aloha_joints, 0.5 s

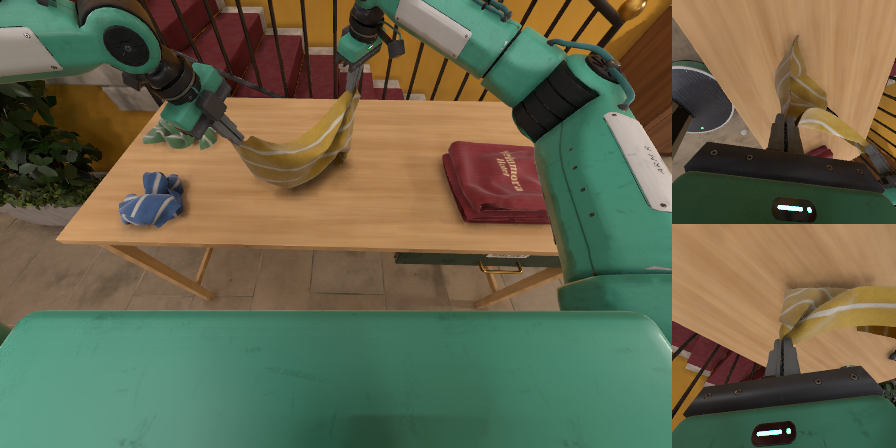R joints 94 16 -77 70 82 -90 2, 741 -39 1085, 24 14 -96, -76 64 -9, 2. L joints 129 56 -118 121 104 -63 -58, 530 213 1083, 27 -26 -93, 83 -43 36, 2. Torso joints 605. Base. Head 0 57. Camera 125 1 1382, 54 0 -84, 0 -100 0
[2.250, 0.974, -2.060, 2.110, 1.820, -1.099, -1.012, 0.02, 1.638, 0.287, -1.344, 1.215, 1.437, -1.564, 0.033, 0.02, 0.605, 0.000, 0.000, 0.000, 0.002, 1.001]

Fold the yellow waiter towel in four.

[2.261, 0.908, -2.022, 1.918, 1.809, -1.112, -0.929, 0.02, 1.691, 0.383, -1.319, 1.291, 1.400, -1.540, 0.330, 0.00, 0.606, 0.000, 0.000, 0.000, 0.002, 0.999]
